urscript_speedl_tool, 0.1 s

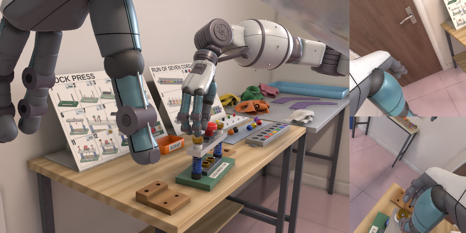R 65 223 791, 0 100 0, -51 0 -86, 36, tips 21 30 153, 34 86 155, 9 86 154. L -86 81 269, 0 100 0, 88 0 -47, 119, tips 22 14 152, 30 -130 154, 6 -130 154. Base. Camera 387, 0 24 97, 100 -2 0

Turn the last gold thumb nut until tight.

speedl(in_tool([0.000, 0.000, 0.025, 0.00, 0.00, 0.00]), a=5) # right
rq_move(177) # right
set_thumb([0.000, 0.000, 0.000]) # right
set_index([0.000, 0.000, 0.000]) # right
set_middle([0.000, 0.000, 0.000]) # right
speedl(in_tool([0.000, 0.000, 0.000, 0.00, 0.00, 0.00]), a=5) # left
rq_move(0) # left
set_thumb([0.000, 0.000, 0.000]) # left
set_index([0.000, 0.000, 0.000]) # left
set_middle([0.000, 0.000, 0.000]) # left
set_base([0.000, 0.000, 0.00])
